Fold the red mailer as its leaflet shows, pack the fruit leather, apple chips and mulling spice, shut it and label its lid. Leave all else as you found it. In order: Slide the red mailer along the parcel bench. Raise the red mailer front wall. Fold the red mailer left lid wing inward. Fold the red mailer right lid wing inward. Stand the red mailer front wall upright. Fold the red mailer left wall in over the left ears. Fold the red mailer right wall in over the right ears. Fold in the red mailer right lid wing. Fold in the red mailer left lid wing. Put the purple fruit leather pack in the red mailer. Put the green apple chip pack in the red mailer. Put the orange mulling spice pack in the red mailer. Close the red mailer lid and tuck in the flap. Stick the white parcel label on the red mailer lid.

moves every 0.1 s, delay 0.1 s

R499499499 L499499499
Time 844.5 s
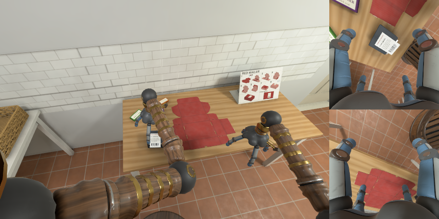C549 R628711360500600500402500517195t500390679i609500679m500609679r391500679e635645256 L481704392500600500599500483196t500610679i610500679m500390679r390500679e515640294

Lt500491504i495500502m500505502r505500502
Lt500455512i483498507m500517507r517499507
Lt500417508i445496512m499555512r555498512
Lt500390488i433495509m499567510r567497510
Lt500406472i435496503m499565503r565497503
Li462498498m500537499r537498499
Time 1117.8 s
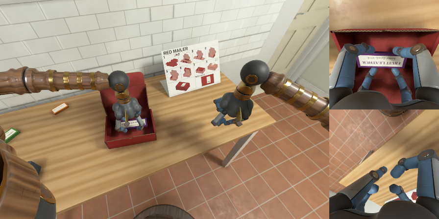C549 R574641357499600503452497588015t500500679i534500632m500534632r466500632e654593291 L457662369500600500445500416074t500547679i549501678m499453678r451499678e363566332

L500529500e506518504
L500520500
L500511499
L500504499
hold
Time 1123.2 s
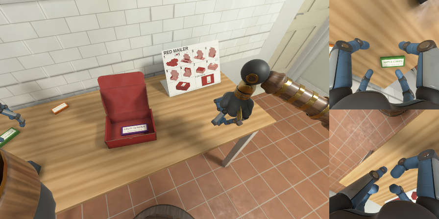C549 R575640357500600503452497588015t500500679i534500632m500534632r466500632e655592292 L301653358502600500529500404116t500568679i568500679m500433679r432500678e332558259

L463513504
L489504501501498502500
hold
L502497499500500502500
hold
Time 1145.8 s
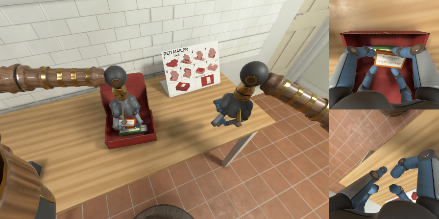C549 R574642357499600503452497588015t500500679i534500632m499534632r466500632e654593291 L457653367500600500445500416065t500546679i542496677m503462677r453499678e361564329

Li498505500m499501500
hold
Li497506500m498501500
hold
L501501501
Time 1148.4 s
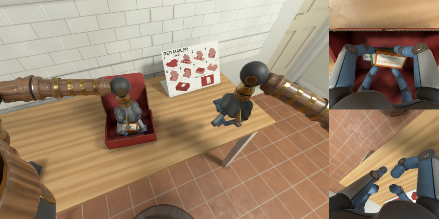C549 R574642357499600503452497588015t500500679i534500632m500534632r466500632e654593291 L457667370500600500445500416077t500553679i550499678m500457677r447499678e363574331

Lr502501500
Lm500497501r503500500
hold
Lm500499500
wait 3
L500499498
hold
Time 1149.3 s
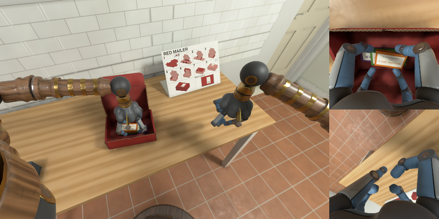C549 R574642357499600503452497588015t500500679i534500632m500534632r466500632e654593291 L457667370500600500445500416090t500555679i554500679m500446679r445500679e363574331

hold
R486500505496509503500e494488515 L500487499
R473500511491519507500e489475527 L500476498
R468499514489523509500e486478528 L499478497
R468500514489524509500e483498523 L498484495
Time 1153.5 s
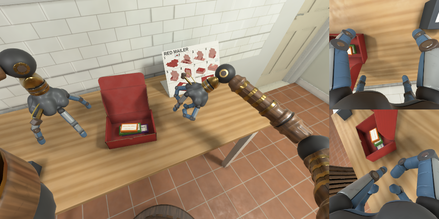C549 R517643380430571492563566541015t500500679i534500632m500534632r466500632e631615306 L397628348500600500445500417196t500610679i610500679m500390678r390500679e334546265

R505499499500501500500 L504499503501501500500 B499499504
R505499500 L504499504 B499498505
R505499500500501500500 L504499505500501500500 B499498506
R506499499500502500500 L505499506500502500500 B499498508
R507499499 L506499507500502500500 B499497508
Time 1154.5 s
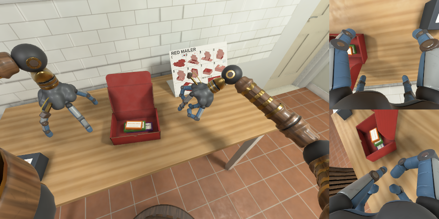C549 R524643381430571496565566537015t500500679i534500632m499534632r466500632e635616302 L402628356501600500440500420196t500609678i610500679m500390679r390500678e335547276

R512500500500502500500 L510498510501503500500 B498496513
R512499500500503500500 L510499511501503500500 B497496514
R512499499500503500500 L510499512500503500500 B497495515
R513499499500503500500 L511499512500503500500 B497495515
R514499499500503500500 L512499513501503500500 B497495516
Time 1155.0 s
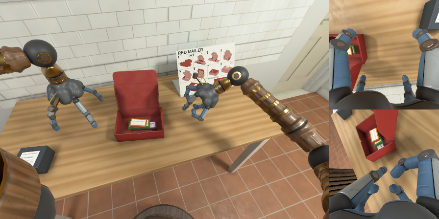C549 R530643381430571500567566534015t500500679i534500632m500534632r466500632e638617298 L407628363501600500436500424196t500609678i610500679m500390679r390500678e338547285

R514499499500503500500e507499492 L512499514501503501500 B497495517
R514499498500504500500e508499492 L512499514500503500500 B497494518
R515499499500504500500e507501491 L514498514500503500500 B497494518
R516499499500503500500e506502491 L515498514501504500500 B497494518
R516499498500503500500e506501490 L515499515501504500500 B497494519
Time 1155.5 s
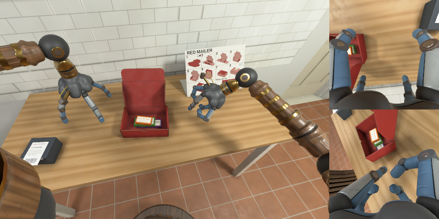C549 R537643381430571505569566529015t500500679i534500632m499534632r466500632e642618292 L414627371500600500431500428196t500609678i610500679m500390679r390500678e341547296

R516500497500504500500e506502489 L515500515500504500500 B496494520
R517499498500504500500e507502488 L516499515500504500500 B496494521
R517499497500504500500e506502489 L517499515501504500500 B496493521
R518499497500504500500e506502488 L518499516501504500500 B496493521
R518500497500504500500e506502488 L519499516500504500500 B496493522
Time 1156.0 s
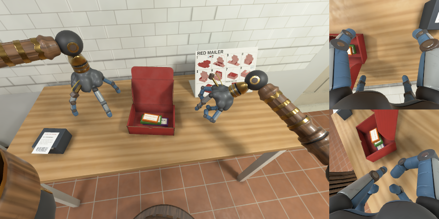C549 R546643381430571510571566524015t500500679i534500632m500534632r466500632e645619285 L422628380501600500425501433196t500609678i610500679m500390679r390500678e347548308

R518500496500504500500e506502488 L519499515500505500500 B496493522
R518500496500505500500e506503487 L519499515501505500500 B496493523
R519499495500505500500e506502487 L519499516501504500500 B496493523
R519499495500504500500e506502487 L520499515501504500500 B496492523
R519499495500504500500e505502487 L521499515500505500500 B496492524
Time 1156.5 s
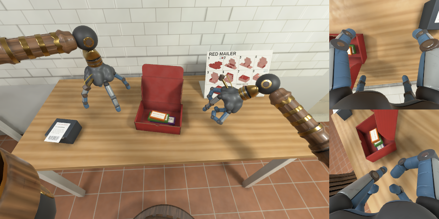C549 R555643379431571516573566518015t500500679i534500632m499534632r466500632e649620278 L431628389500600500420500439196t500609678i610500679m500390679r390500678e353549319

R519499495500505500500e505502486 L522499515500505500500 B496492524
R519500494500505500500e505502486 L522499515501505500500 B496492524
R519500493500505500500e505502486 L522499515501505500500 B496492524
R519499493500505500500 L522499514501504500500 B495493525
R519499493500504500500 L522499514501504500500 B495493525
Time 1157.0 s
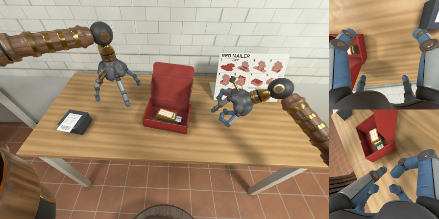C549 R567643377433571523574566511015t500500679i534500632m499534632r466500632e652622268 L444627399500600500415500448196t500609678i610500679m500390679r390500678e364550332

R518499493500504500500 L522499513500505500500e521500520 B496492525
R518499493500505500500 L524499513500505500500 B496492525
R519500492500505500500 L525499513501505500500 B495492525
R518499492500505500500 L524499512501505500500 B495492524
R518498491500505500500 L523499511501505500500 B496492524
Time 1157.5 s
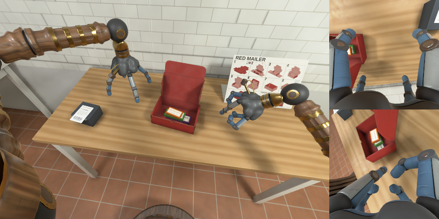C549 R577643373435571529575566504015t500500679i534500632m499534632r466500632e654624258 L457627406500600500410500456196t500609678i610500679m500390679r390500678e374550342

R518499491500505500500e504499485 L524499512500505499500e523502517 B496492525
R517500491500504500500 L524499512500505499500 B496492525
R517499491500504500500 L524499510501504500500 B496492524
R516499490500505500500 L524499509501504500500 B496492524
R516499490500505500500 L524499509501505500500 B495493524
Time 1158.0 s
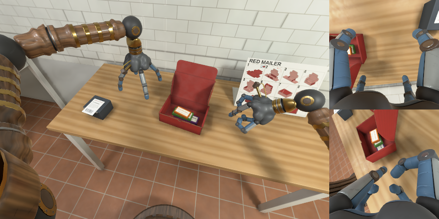C549 R586643369438571534575567498015t500500679i534500632m500534632r466500632e655625249 L469627412500600500407500464196t500609678i610500679m500390679r390500678e386551349

R515500490500504500500 L524499509501505500500e524501513 B495493524
R515500489500504499500 L523500508500504500500e526499513 B496493523
R515499489500505499500 L523499508500504500500 B496492523
R515499490499505500500 L524500508501505500500 B496492523
R515499490500504500500e501499487 L523499506501505499500 B496493523
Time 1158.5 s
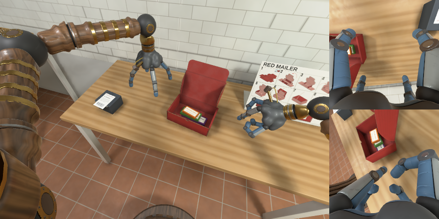C549 R596643364442571540574566490015t500500679i534500632m499534632r466500632e655627238 L485627418500600500404500473196t500609678i610500679m500390679r390500678e399552357

R514499489500504500500 L522499505500504499500 B496493522
R512498489500504500500 L521499506500504500500 B496493521
R512499489500504500500 L521500505501504500500 B496493521
R512500490500504500500 L521500504501504500500 B496494521
R511499490500504500500 L520499504500504500500e524501507 B497494520
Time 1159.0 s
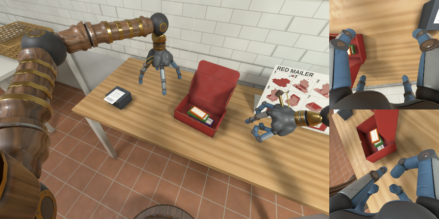C549 R604643358445571545573567484015t500500679i534500632m499534632r466500632e654628229 L497628422500600500402500481196t500609678i610500679m500390679r390500678e411553362

R511499490500504500500 L520499504500504499500e523499506 B497494519
R510499490500503500500 L520499503501503499500 B497494519
R510499489500503500500 L518500502501503500500 B496494519
R509498489500504499500 L517499502500504500500 B497494518
R508499490500503499500 L517499502500504500500 B497494517
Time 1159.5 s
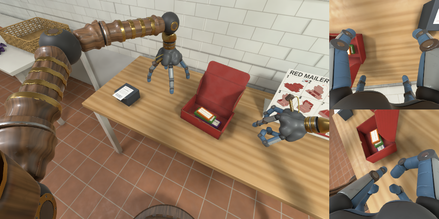C549 R610643354448570548572567480015t500500679i534500632m499534632r466500632e652629221 L507627424500600500401500487196t500609678i610500679m500390679r390500678e421553364

R508499491499503500500e500498491 L517499502501503500500 B497495516
R508500491499503500500e500498491 L516500501501503500500 B497495515
R508499491500503500500e498500491 L515499501 B497495515
R507499491500503500500e498501492 L514499501500502499500 B497496514
R506499492500502500500e498500493 L514499500500503499500 B498496513
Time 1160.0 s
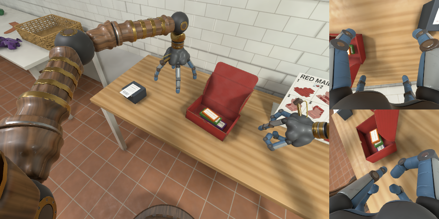C549 R615643349452571552570566475015t500500679i534500632m500534632r466500632e651630214 L518628426500600500400500494196t500609678i610500679m500390679r390500678e431554366

R505498493500502500500 L512499500500503500500 B498496512
R506499493500502500500 L511499501501502500500 B498496512
R505499492500502500500 L511499500501502500500 B498497511
R504498493500502500500 L510498499500502500500 B498497510
R503499494500502500500 L509499499500502500500 B498497509
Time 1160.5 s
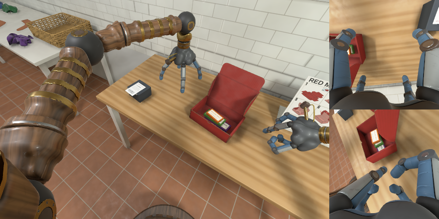C549 R619643345454571554569567472015t500500679i534500632m499534632r466500632e649630209 L525628426500600500400500499196t500609678i610500679m500390679r390500678e438555366

R503499494 L507500500 B499497508
R503499495500501499500 L507499500500501499500 B499498507
R503499496500502499500 L506499499500502499500 B499498507
R501499496 L504499499 B499498506
R501499496 L503499499e509498500 B499498505
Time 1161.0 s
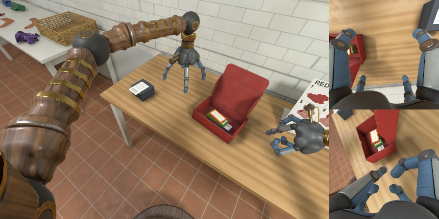C549 R621643343456571555568566470015t500500679i534500632m499534632r466500632e647631206 L530628426501600500400501502196t500609678i610500679m500390679r390500678e443556366

R501499497 L503500499 B499499504
R501499498500501500500 L502499499501501500500
L501499499 B500500502
R499499498 L500499499500500500500
hold
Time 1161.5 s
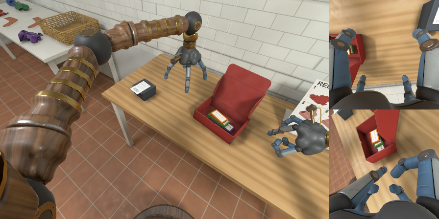C549 R622643342456571555568566469015t500500679i534500632m500534632r466500632e647631206 L531628426501600500400501503196t500609678i610500679m500390679r390500678e444555366

R499499499
hold
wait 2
R479503512 L502472494
R462509527500501500500 L507446488e505473496
R466517540 L512440484501500499500e508469496
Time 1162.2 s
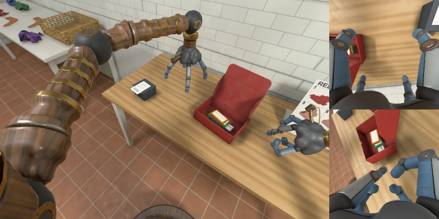C549 R619644344456571555568566469015t500500679i534500632m500534632r466500632e647632207 L532623425501600500400501503196t500609678i610500679m500390679r390500678e445553366

R481523545501502500500 L515450480501501499500e510475496
R489524532 L519464478501501499500
R493521514 L524477476
R496515504 L539488474500500499500e531496497
R498512500 L556496475501501499500e548500495
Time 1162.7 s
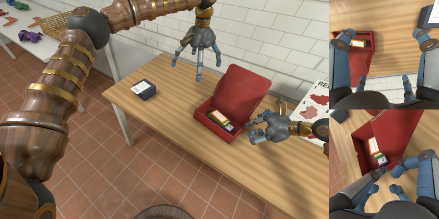C549 R609655361457571556567567468015t500500679i534500632m499534632r466500632e645638222 L540601416502600502400502503196t500609678i610500679m500390679r390500678e449540364

R500509499 L567500479501501499500e562504491
R500509499t500499500 L572501482e572506485
R498510500 L570501484e574506478
R497511501 L563500485501501499500e569505474
R496511502t500507496 L555502487
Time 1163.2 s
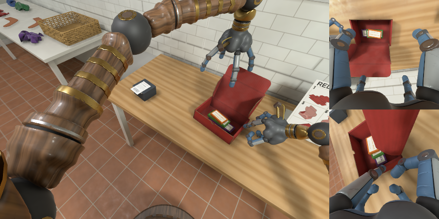C549 R609659362457570558567567468021t500494682i534500632m499534632r466500632e643640222 L578599404503600502400503504196t500609678i610500679m500390679r390500678e482541358

R495511503 L541521489501500500500
Rt500509495 L526542491
Rt500509495 L511534496500500500500
Rt500510495 L502512499
L498500500
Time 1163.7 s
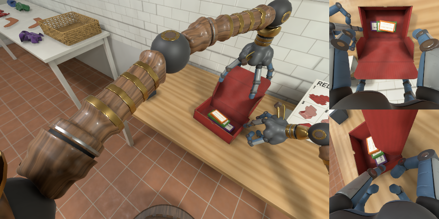C549 R609659362456569558566568469021t500494682i534500632m499534632r466500632e642640222 L598610399502600502400502505196t500609678i610500679m500390679r390500678e505549348

Rt500510495
Rt500512493
Rt500514492
L499500501
Rt500515491 L498500502
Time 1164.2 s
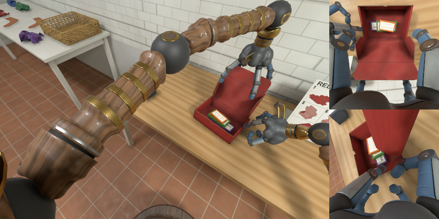C549 R609659362456569558566568469019t500495681i534500632m499534632r466500632e643640222 L599611399503600502400503505196t500609678i610500679m500390679r390500678e505550348

Rt500516491
Rt500516490
Rt500517490
hold
Rt500517490 L498499498
Rt500517489 L494497494499501502500
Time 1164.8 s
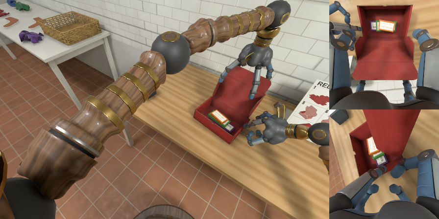C549 R609658362456568558566569469018t500497680i534500632m499534632r466500632e643640222 L598611399503600502400503505196t500609678i610500679m500390679r390500678e505550348

Rt500518489 L489494488498501503500
L482492481e475489513
Rt500518488 L475491478e462489520
Rt500519488 L470493476e460493520
L469497474e461495517
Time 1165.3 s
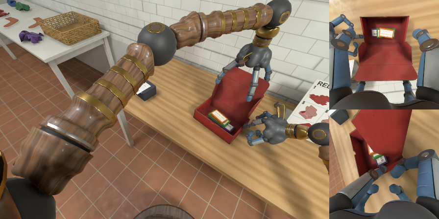C549 R609659362456568558566569469018t500497680i534500632m499534632r466500632e643641222 L591608392500600501400500505196t500609678i610500679m500390679r390500678e493546354

Rt500519488 L466501470e458495515
L464505467e458496513
Rt500519487 L463510466
L463515467
L464521468498500501500
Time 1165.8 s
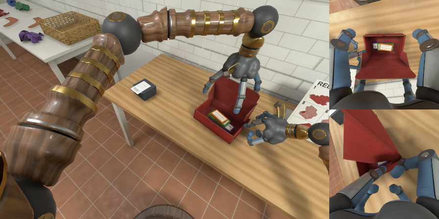C549 R609658362456568558566569469017t500498680i534500632m499534632r466500632e643641222 L573610375501600502400500505196t500609678i610500679m499390678r390500678e469543363

Rt500520487 L467526470t500500501m501501501e470509506
L469531473m501502501
L472535475
L475539477m501503501e480520504
L478542481m501503501e485521503
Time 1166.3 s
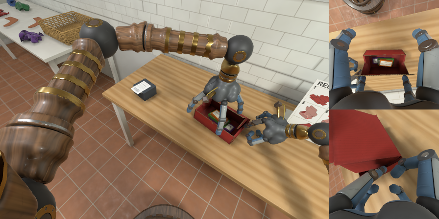C549 R609658362456568558566569469016t500498680i534500632m499534632r466500632e643640222 L555625359500600501400500505196t500609679i610500679m499389678r390500678e451549366

L481545484m502503501e488522502
Re503498504 L485548487m501504501e491525502
L490549491e495528502
L493543494m501503501e500525500
L496525497e500514500
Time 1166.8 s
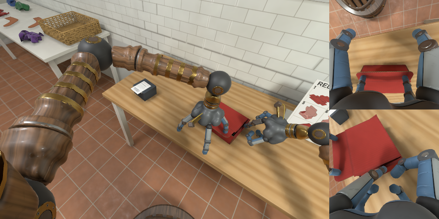C549 R609659362456568558566569469016t500499679i534500632m499534632r466500632e644640222 L546651351500600500400500505196t500609679i610500679m500391679r390500678e445562368

hold
hold
Lm500501501
hold
L499501500m499500500
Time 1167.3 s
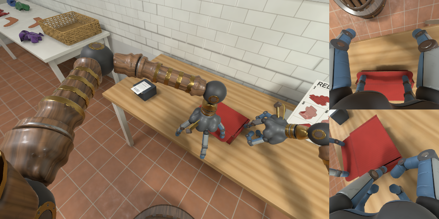C549 R609658362456568558566569469016t500499679i534500632m499534632r466500632e644640222 L545657351500600500400500505196t500609679i610500679m501392679r390500678e445566368

L499507499
L499516499m499500500
L499522500
L499524500m501500500r501501501
L499525500e505513499
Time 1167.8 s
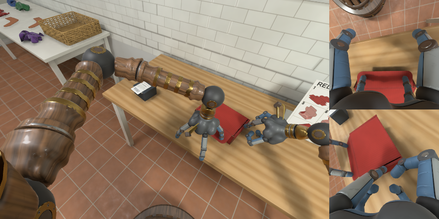C549 R609659363456568558566569469016t500499679i534500632m499534632r466500632e644640222 L545663351501600502400501505196t500609679i610500679m500390679r387499677e445569368

L500524501r504501502e504513499
L501522502r505499502e503513499
L502521502m499499500r504497502e503513499
L504510504
L506492505m498498499r499495500
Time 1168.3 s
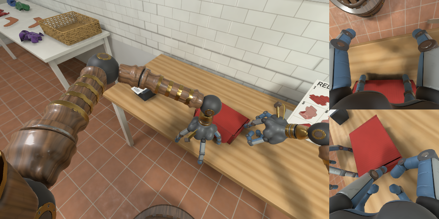C549 R609658363456568558566569469016t500499679i534500632m499534632r466500632e644640222 L546674351500600501400500505196t500609679i610500679m502392680r393503680e447574367

L508478508m497498499r498495499
L511472509r497494499
L512469510m496497498r496494498e506482501
L513467510500499500500m497496499r495495498e507479501
Re500500504 L517468509500497500500m497496499r495496498
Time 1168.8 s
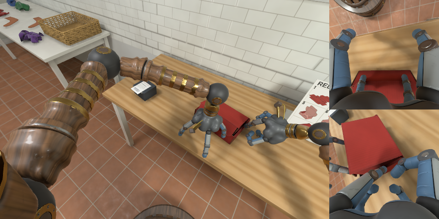C549 R609658363456568558566569469016t500499679i534500632m499534632r466500632e644639222 L550661355500600500400499505196t500609679i610500679m500392679r394500680e450569367

L523473509500493500500m498496499r495497498
L527478512500493499500
L526485516500495500500r500502500
L525487520m498495498r501503501
L524490521m495492496
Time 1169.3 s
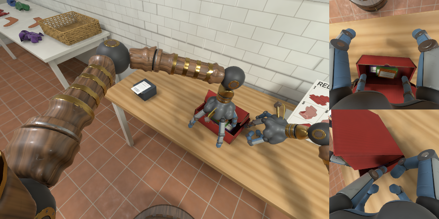C549 R609658363456568558566568469016t500499679i534500632m499534632r466500632e644640222 L563649361500600500400500496192t500609679i610500679m504398682r389497678e459563367

L518495517m493484493r501502500
Rt500517488 Lm491477492
Rt500516489 Lm489471490
Lm487468488
Rt500515490 Lm486467486
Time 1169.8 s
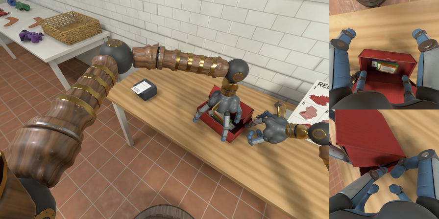C549 R610658363457568559566568469013t500501678i534500632m499534632r466500632e645640223 L568645366504600500400504499184t500609679i610500679m510405683r390500679e462563366

Lm485466485
Rt500514491 Lm484468485
Rt500515490 Lm492489494
Lm495500500
R495513499t500516490 Lm500510506
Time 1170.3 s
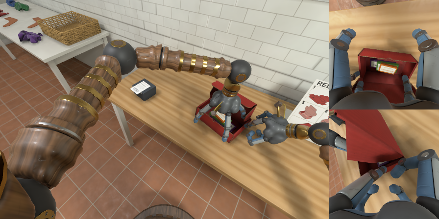C549 R609658363457568559566569469017t500498680i534500632m499534632r466500632e643640222 L568647366500600500400500496196t500609679i610500679m493370668r390500679e464563365

Lm506517509
Rt500516490 L500500500m508516508
Lm506512506
hold
hold
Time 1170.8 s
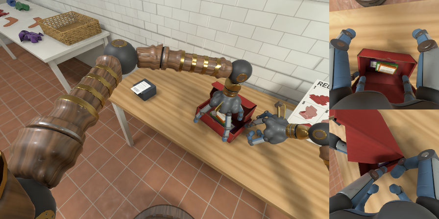C549 R610658363457568559566568469016t500499679i534500632m499534632r466500632e644640222 L568647366500600500400500495196t500609679i610500679m499389678r390500679e465562365

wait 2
Rt500515490
L489500491
L476501480e479498504
Re500500505 L465500476500504500500e469496504
L459499478499510500500e462496504
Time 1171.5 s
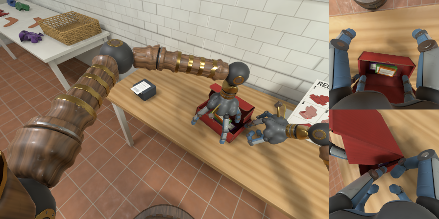C549 R609659363457568559566568469016t500499679i534500632m499534632r466500632e643640221 L563648362500600501400500495196t500609679i610500679m500390679r390500679e460563366

L462492480499509500500e467493502
L470482480
L482471485
L494459494e494479499
L499468499e499483499
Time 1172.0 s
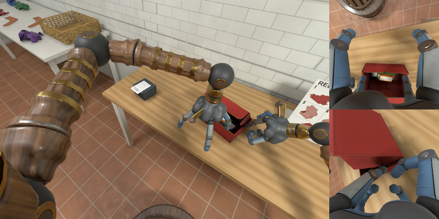C549 R610657363457568559566568469016t500499679i534500632m499534632r466500632e644639222 L547641352501600501400501505196t500609679i610500679m500390679r390500679e444555367

L500487500e503491499
Le501500500
hold
L499499500
L500492503500503500500
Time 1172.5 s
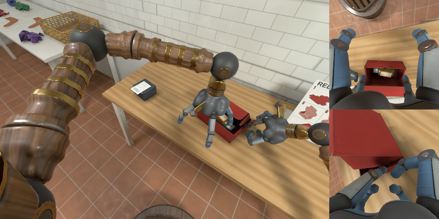C549 R610658363457568559566568469016t500499679i534500632m499534632r466500632e644640222 L546631351500600500400500505196t500609679i610500679m500390679r390500679e444552367

L502483508500506500500
L514484521500505500500
Rt500515491 L530491535e527499499
L528502530500501500500e527503499
L513512514e513507500
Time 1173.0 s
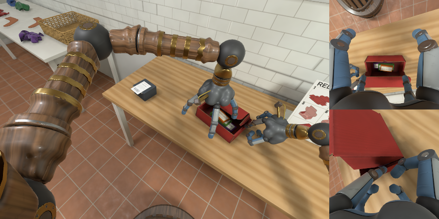C549 R610658363457568559566568469016t500499679i534500632m499534632r466500632e644640222 L553625360500600500401500512196t500609679i610500679m500390679r390500679e450550366

L501518502
L497519499
L495524497
L494529496
L496529495500499500500e499515501
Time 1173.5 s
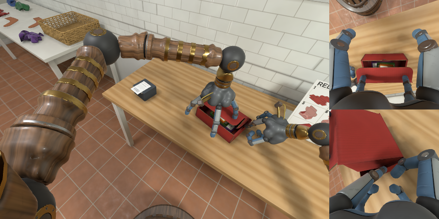C549 R610658363457568559566568469016t500499679i534500632m499534632r466500632e644640222 L556633364500600500401500512196t500609679i610500679m500390679r390500679e452556367

Rt500514491 L499528495500497500500e504511500
L505520496500495500500e508510500
Re500500505 L510510498500493500500e512508499
L511505501500494500500m498498499
L509508502500496500500m496493497
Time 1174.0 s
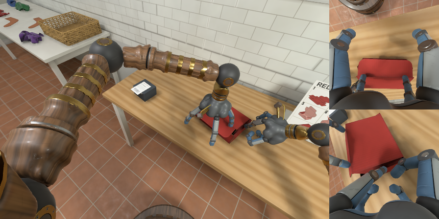C549 R610659363457568559566568469016t500499679i534500632m499534632r466500632e643640221 L557647361500600500400500505194t500609679i610500679m503396681r390500679e454562367

L505513502m495490496
L499521499m494486495
L496520498m493482494
L495515497m492480493
L491503499500502501500m491480493e494496501
